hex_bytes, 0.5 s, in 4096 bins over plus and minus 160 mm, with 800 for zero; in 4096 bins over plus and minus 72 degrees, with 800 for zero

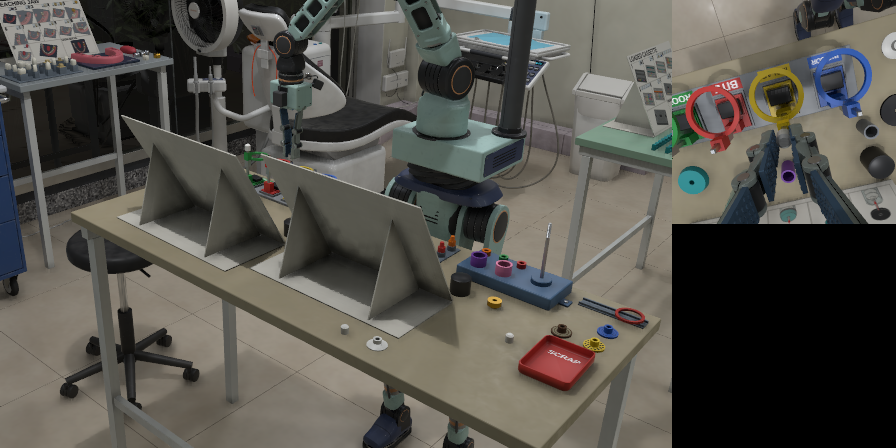R -100 660 1914, 1 100 0, 76 0 -65, 15. Base. Camera 1676, 1 41 91, 100 -3 0

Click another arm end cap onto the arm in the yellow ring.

7F47FB8D8800800800F2D800800800
